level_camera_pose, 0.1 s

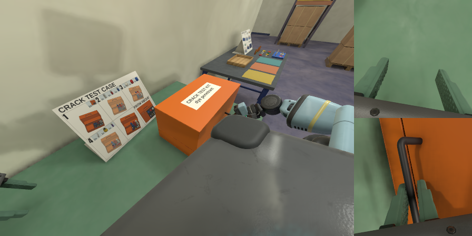R 250 446 428, -72 67 16, -56 -70 43, 14. L -468 434 88, 33 93 16, 46 -1 -89, 70. Base. Head -42 44. Camera 549, 0 70 72, 100 0 0
R562612357428567516444430543014 L383608272533593516546499411070 B500500500 E500500

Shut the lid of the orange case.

R562612357427567516444429543014 E501500
